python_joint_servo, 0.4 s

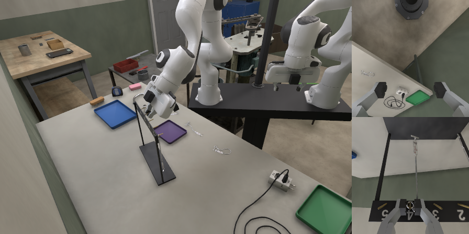R joints -9 7 -13 125 -59 24 85, 643 -591 231, 37 -54 -76, 82 57 0, 13. L joints 43 -2 3 127 0 55 46, 420 -15 235, 0 0 -100, 0 100 0, 80. Camera 1285 -354 696, -79 -16 -59, -15 99 -6
right.servo_j([-0.149, 0.121, -0.222, 2.182, -1.025, 0.421, 1.476])
right.gripper.move(0.013)
left.servo_j([0.748, -0.043, 0.058, 2.219, 0.003, 0.965, 0.804])
left.gripper.move(0.080)

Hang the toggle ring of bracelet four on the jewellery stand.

right.servo_j([-0.151, 0.128, -0.225, 2.175, -1.026, 0.416, 1.475])
right.gripper.move(0.009)
